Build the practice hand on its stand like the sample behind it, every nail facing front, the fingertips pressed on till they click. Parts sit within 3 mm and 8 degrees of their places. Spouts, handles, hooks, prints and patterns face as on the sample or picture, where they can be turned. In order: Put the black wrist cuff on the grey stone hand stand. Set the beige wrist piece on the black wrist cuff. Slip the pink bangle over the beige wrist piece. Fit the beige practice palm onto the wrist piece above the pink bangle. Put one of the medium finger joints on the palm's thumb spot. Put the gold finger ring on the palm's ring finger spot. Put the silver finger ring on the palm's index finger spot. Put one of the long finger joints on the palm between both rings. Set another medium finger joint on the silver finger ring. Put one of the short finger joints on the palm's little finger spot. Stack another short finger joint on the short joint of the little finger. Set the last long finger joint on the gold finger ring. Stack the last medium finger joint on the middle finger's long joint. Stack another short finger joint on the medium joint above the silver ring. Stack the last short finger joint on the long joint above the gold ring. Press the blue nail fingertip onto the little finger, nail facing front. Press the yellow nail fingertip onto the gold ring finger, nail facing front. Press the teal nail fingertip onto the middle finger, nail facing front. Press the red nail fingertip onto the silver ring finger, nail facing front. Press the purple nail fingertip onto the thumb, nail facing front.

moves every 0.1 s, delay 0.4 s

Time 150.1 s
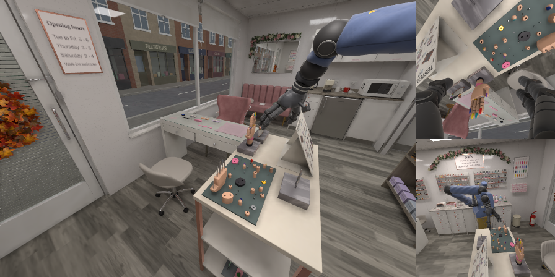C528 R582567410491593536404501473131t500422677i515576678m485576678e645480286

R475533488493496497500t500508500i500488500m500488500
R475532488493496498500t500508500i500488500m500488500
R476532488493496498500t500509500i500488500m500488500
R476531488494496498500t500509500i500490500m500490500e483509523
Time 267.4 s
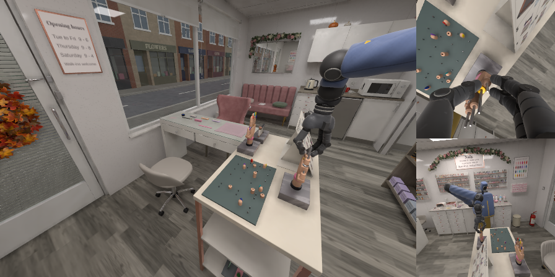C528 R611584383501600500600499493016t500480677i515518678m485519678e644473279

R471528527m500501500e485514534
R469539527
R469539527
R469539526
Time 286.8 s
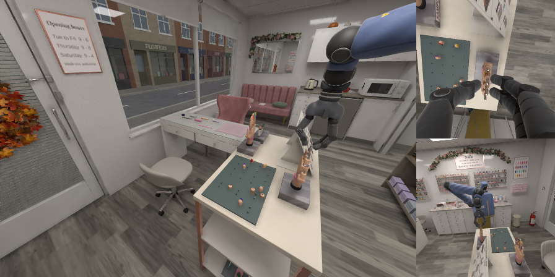C528 R608570378500600500586500449017t500480677i515519678m485519678e642467273

R458536495500501500500e503515519
R458538495e503517520
R459538495500501501500e502518522
R460539495500502501500e501519524
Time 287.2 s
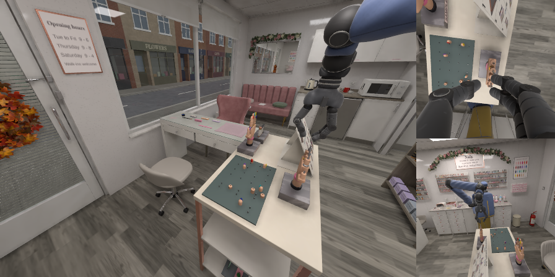C528 R601563378500600500586500448019t500478677i515520678m485520678e638463273

R460539495e499519526
R460539495e497520527
R460538495500501501500e495520527
R460540495
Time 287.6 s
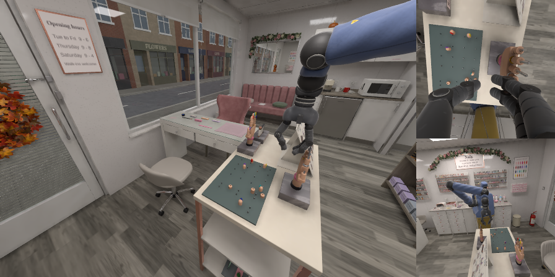C528 R584579376501600500585499447020t500478677i515521678m485520678e637468281

R463541495
R467543496501501501500
R476542497e494524525
R486537498
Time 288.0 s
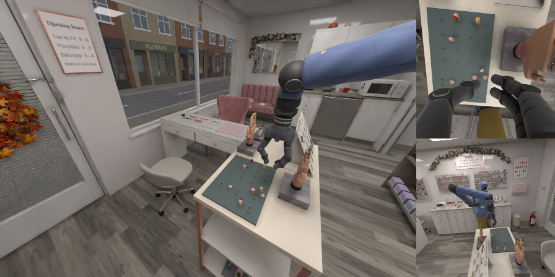C528 R568596374500600499584500446020t500478677i515521678m485520678e635475293

R493528498500500500500
R497518498
R499509499
R499503499
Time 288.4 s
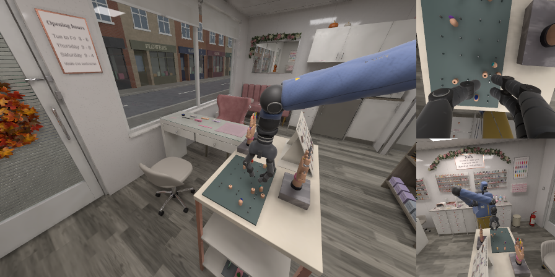C528 R555614373500600500583500445020t500478677i515521678m485520678e631484304

hold
hold
R500510500
R501521501
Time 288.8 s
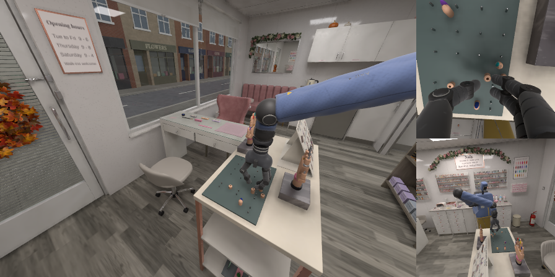C528 R554623372500600500583500445020t500478677i515521678m485520678e630489309

R501524501
R500518500t500505500i500496500m500495500
R499510499t500506500i500495500m500494500
R499504499t500506500i500495500m500494500
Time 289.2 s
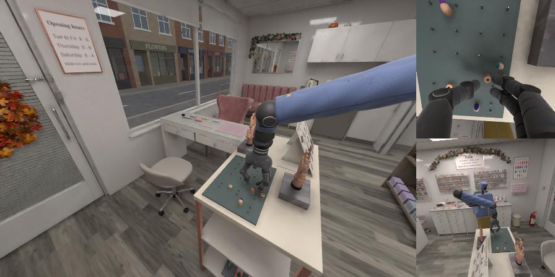C528 R554626372500600500583500445020t500478677i515521678m485520678e631490310

R499501499t500506500i500495500m500494500
Rt500503500i500495500m500494500
Rt500500499i500495500m500499500
Rt500504498i500498499m500497498
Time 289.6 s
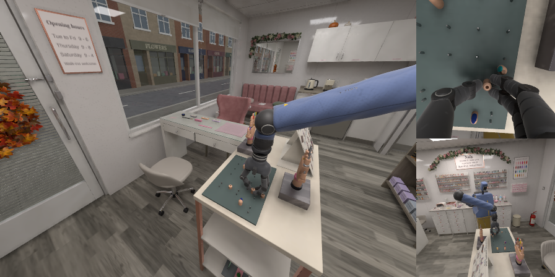C528 R554633372500600500583500445011t500483677i515517678m485516679e631496312

hold
Ri500500499
Ri500499499
hold
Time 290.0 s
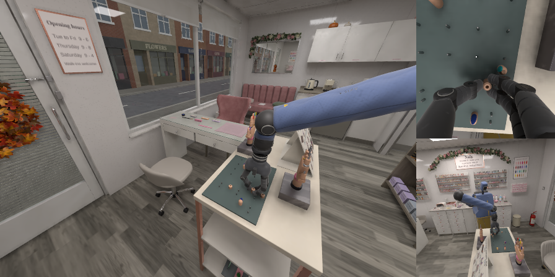C528 R554633372500600500583500445007t500484677i515513679m485513679e631496313

R498493499
R498482500e498488494
R501467500
R506455499
R513450499
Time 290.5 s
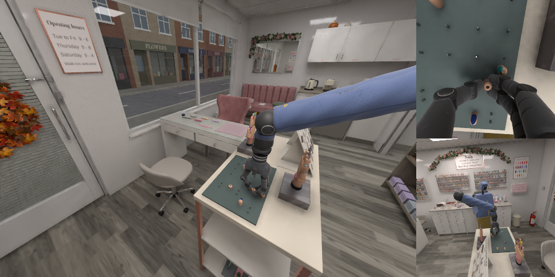C528 R554633372500600500583500445006t500485677i515514678m485513678e631496312

R521451500
R527454500e511477471
R533455500
R534458500500500499500
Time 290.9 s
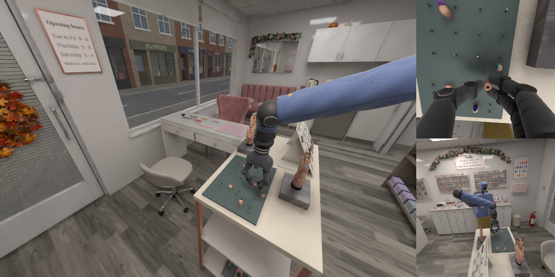C528 R555622372500600500583500445006t500486677i515514678m485513678e631489307

R535459501
R535459500
R535459500e506484474
R534459500e503483475
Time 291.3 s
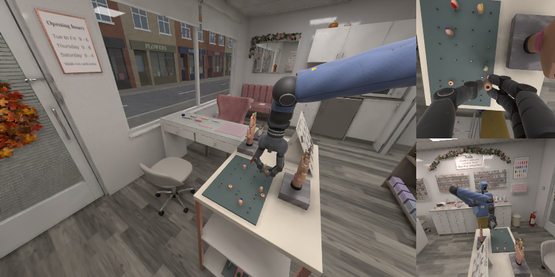C528 R567603373499600500583501445006t500486677i515514678m485514678e636479294

R534459500e501484477
R534461500
R534462500
R529468500
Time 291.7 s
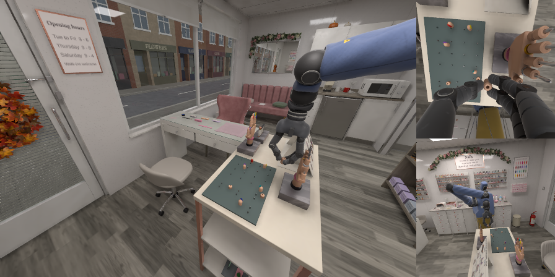C528 R582586373499600500583501445006t500486677i515514678m485514678e641472282

R523476500
R516487500
R508498500
R503504499
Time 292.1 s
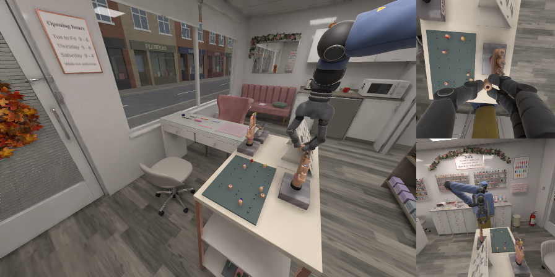C528 R597570373499600500583501445006t500486677i515514678m485514678e642466272

R500505499
hold
R498500499
R498500499
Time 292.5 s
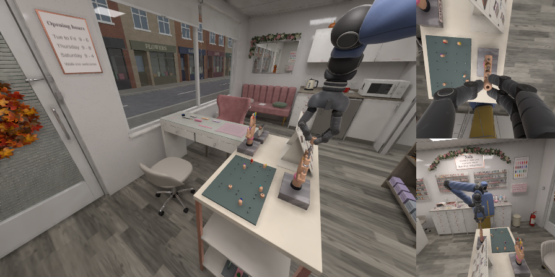C528 R604564374500600500583500445006t500486677i515514678m485514678e642464269

hold
hold
hold
R499499500
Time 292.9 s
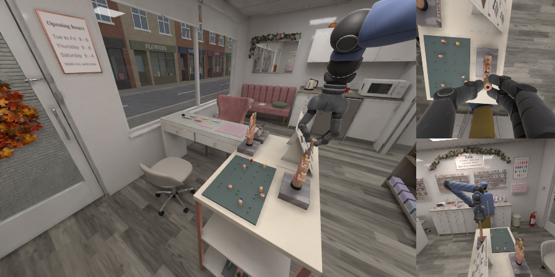C528 R605566373500600500583500445006t500486677i515514678m485514678e642465269

R499501500
R499503500
R499504500
R499503500
R498503500
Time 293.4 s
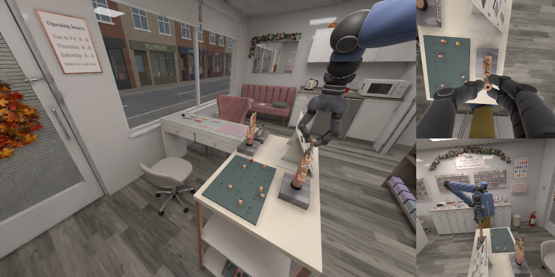C528 R605566373500600500583500445006t500486677i515514678m485514678e643465269

R498503499
R498504499
hold
hold
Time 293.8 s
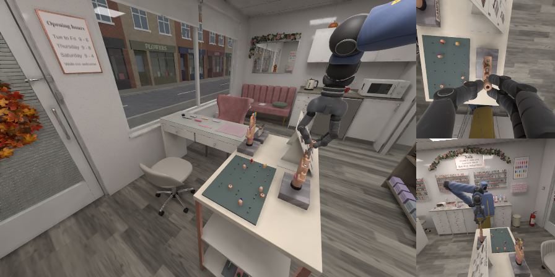C528 R605568374500600500583500445006t500486677i515514678m485514678e643466270

hold
R499508499e502504502
R499516499
R499518499
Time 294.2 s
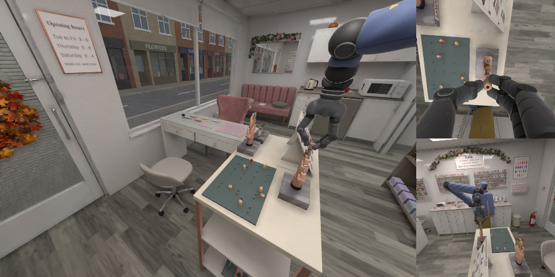C528 R605570374500600500583500445006t500486677i515514678m485513678e644467271

R499514499t500502499
R499509499t500501500i500499500m500499500
Rt500499500i500501500m500501500
Rt500498500i500502500m500502500
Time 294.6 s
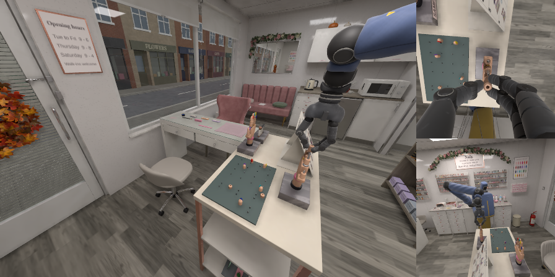C528 R605574374500600500583500445006t500486677i515514678m485513678e644468271

Rt500497500i500504500m500504500
Rt500496500i500505500m500504500
Ri500503500
R498499499i500501500m500502500
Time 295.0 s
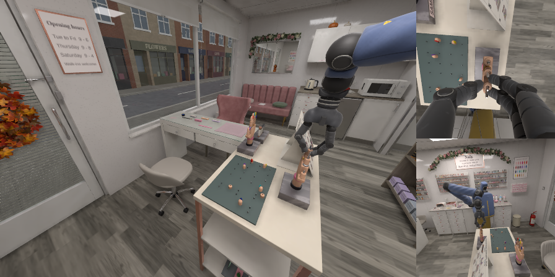C528 R605578374500600500583500445008t500484677i515515678m485514679e646470272

R498497499t500499500
R498487499
R498474499
R496465499
R491464498
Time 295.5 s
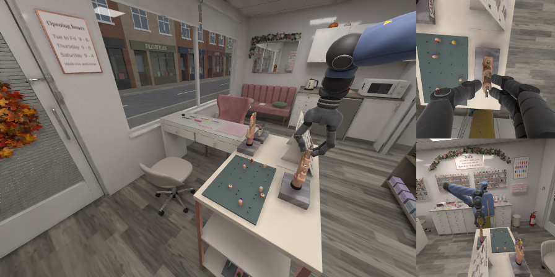C528 R605578374500600500583500445016t500480677i515519678m485518679e646470272

R481479497500503499500e490490500
R471499495500506500500t500498500i500501500m500502500e494498506
R464519494500509500500
R461532493500511500500
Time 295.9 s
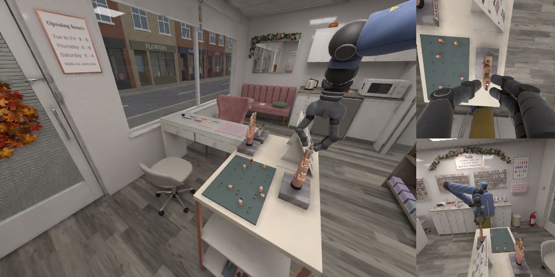C528 R605569373500600500583500445017t500480677i515519678m485519679e644466270

R459538493500513500500i500501500
R459538493500514501500
R459539492500514501500e500519526
R461539492500513501500e498518526
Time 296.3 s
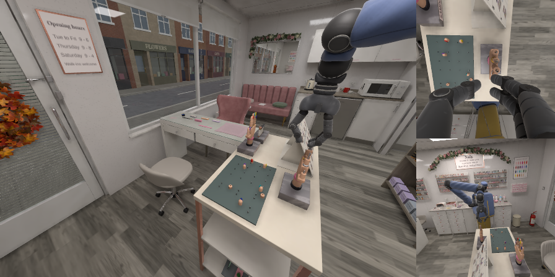C528 R595567372500600501579500438019t500479677i515520678m485520679e641465272

R463541493500512501500
R468546494500511500500
R477550495
R484551497500502501500e502529525
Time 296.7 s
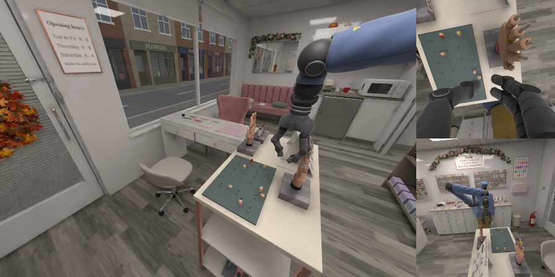C528 R578584369501600500565500424020t500478677i515521678m485521679e641472282

R492547498e504527519
R498540498e505524515
R499529499
R499518499501500500500
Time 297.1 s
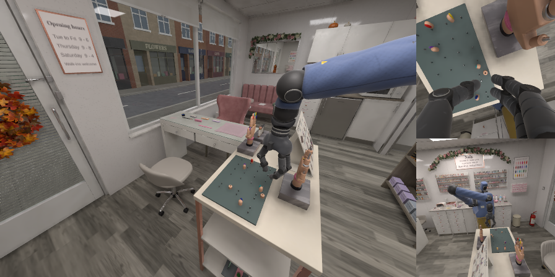C528 R565606367501600500554499416020t500478677i515521678m485521679e639484297

R498510499
hold
R499500499
hold
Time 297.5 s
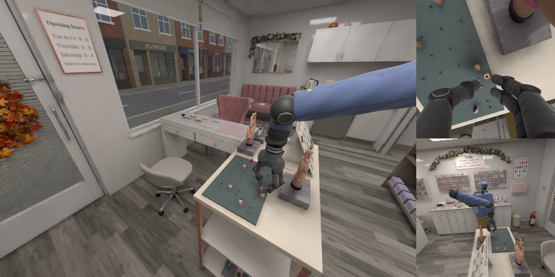C528 R564621366500600499553499416020t500478677i515521678m485521679e639490301

R499499500
hold
hold
hold
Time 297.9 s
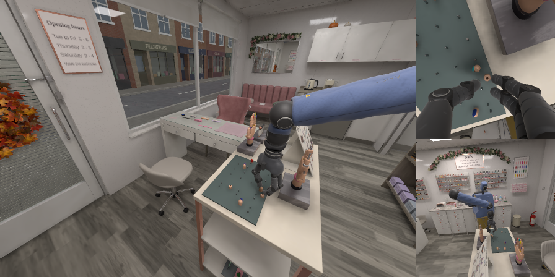C528 R564624366500600500554500416020t500478677i515521678m485521679e640492302

R499506499
R499514499
R499520499
R499520500
R499517499
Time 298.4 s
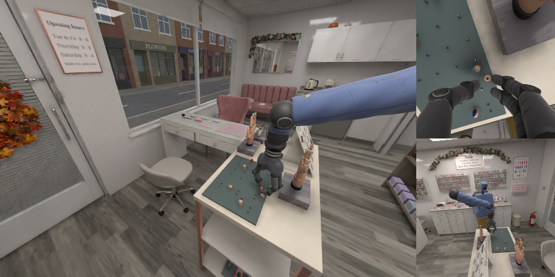C528 R564624366500600500554500416020t500478677i515521678m485521679e640492302

R499512499t500505500i500495500m500494500
R499506499t500506500
R499503499t500506500i500495500m500493500
Rt500506500i500495500m500493499
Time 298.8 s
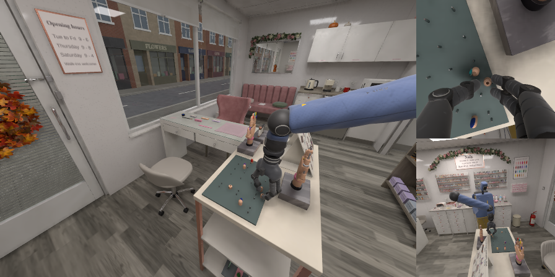C528 R564632366500600500554500416020t500478677i515521678m485521679e640497305

Rt500506500i500495500m500493500
Rt500501499i500499499m500498499
Rt500504498i500498498m500497498
hold
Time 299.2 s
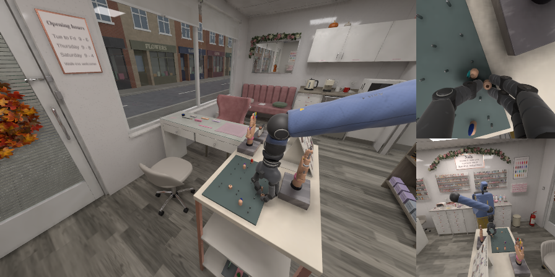C528 R564635366500600500554500416009t500484677i515516678m485515679e641499307

hold
Ri500498500
hold
R499500499
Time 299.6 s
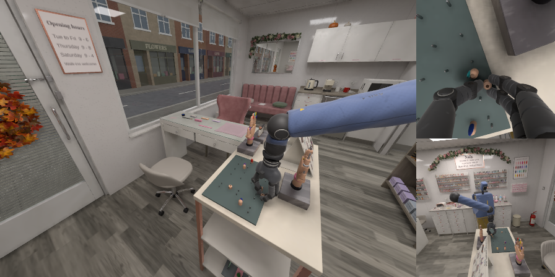C528 R564635366500600500554500416006t500485677i515515678m485513678e641499307

hold
hold
R499488499e499493496
R500475499e499485491
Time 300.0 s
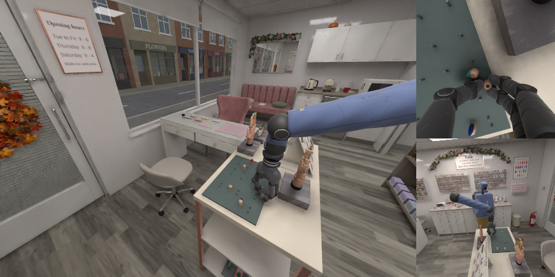C528 R564635366500600500554500416006t500485677i515515678m485513678e641499307

R504459500e501477483
R510450500e505475477
R518447501500501500500e508475472
R522449501e509477471
